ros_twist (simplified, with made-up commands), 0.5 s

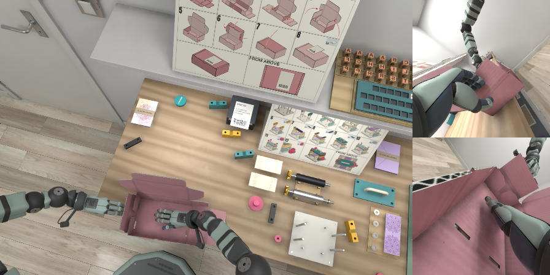R 413 -39 760, -1 12 -99, -17 98 12, 25, tips 47 87 63, 22 121 81, 4 129 85, -15 122 82. L 362 173 877, 10 -49 -87, -18 85 -50, 33, tips 13 -21 103, 18 -65 105, 3 -68 105, -10 -72 102. Base. Camera 363 -197 1980, 33 14 -94, 35 -94 -1

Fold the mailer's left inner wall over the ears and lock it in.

right_twist: {linear: {x: 0.000, y: 0.000, z: 0.000}, angular: {x: 0.00, y: 0.00, z: 0.00}}
right_gripper: {position: 0.010}
right_thumb: {thumb_x: 0.000, thumb_y: 0.000, thumb_z: 0.000}
right_index: {index_x: 0.000, index_y: 0.000, index_z: 0.000}
right_middle: {middle_x: 0.001, middle_y: 0.002, middle_z: -0.001}
right_ring: {ring_x: 0.000, ring_y: 0.000, ring_z: 0.000}
left_twist: {linear: {x: 0.019, y: -0.087, z: -0.044}, angular: {x: 0.00, y: 0.00, z: 0.00}}
left_gripper: {position: 0.052}
left_thumb: {thumb_x: -0.001, thumb_y: 0.023, thumb_z: 0.004}
left_index: {index_x: 0.000, index_y: -0.010, index_z: 0.001}
left_middle: {middle_x: 0.000, middle_y: -0.008, middle_z: 0.000}
left_ring: {ring_x: 0.000, ring_y: 0.000, ring_z: 0.000}
cmd_vel: {linear: {x: 0.000, y: 0.000}, angular: {z: 0.000}}
